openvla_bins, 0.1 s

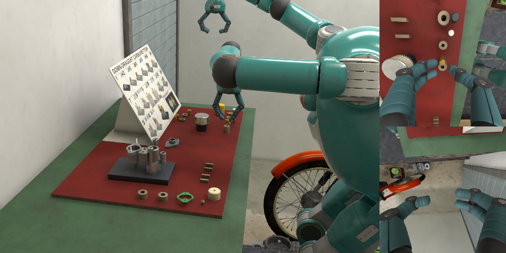R 106 -407 1779, -3 92 39, -98 -10 16, 42, tips 0 -30 129, 12 29 130, -12 29 130. L 138 -40 1482, -1 92 39, 98 9 -20, 21, tips 0 20 145, 12 -18 147, -12 -18 146. Base. Camera 610, 2 -92 -39

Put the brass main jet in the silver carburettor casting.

128 128 128 128 128 128 85 128 128 128 128 128 128 128 128 128 128 132 130 128 128 128 41 128 128 128 128 128 128 128 128 128 128 128 128
